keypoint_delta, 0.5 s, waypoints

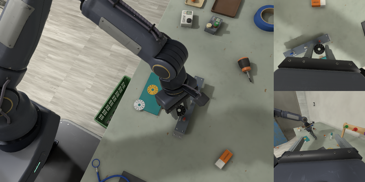R -243 340 -178, 83 15 54, 55 -3 -83, 110. L 81 597 168, 20 94 -27, -79 0 -61, 39. Camera 677, -9 93 37, 100 9 0

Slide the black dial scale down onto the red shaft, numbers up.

R499500500501501500500500500 L514504480504500503496500497
